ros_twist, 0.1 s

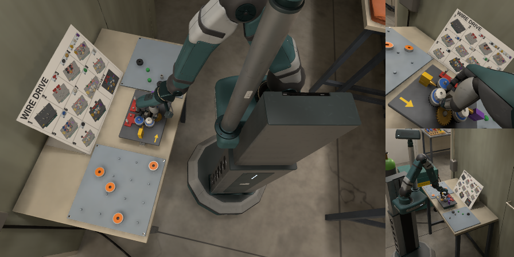R 49 460 956, -15 4 -99, 23 97 0, 15, tips 15 25 124, 15 67 125, 6 44 74. Base. Camera -375 330 1827, 39 -5 -92, -2 -100 5

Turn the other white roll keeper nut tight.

twist: {linear: {x: -0.077, y: -0.004, z: 0.009}, angular: {x: 0.04, y: 0.06, z: 0.12}}
gripper: {position: 0.014}
thumb: {thumb_x: 0.000, thumb_y: 0.000, thumb_z: 0.000}
index: {index_x: 0.000, index_y: 0.008, index_z: 0.013}
middle: {middle_x: 0.000, middle_y: 0.000, middle_z: 0.000}
cmd_vel: {linear: {x: 0.000, y: 0.000}, angular: {z: 0.00}}
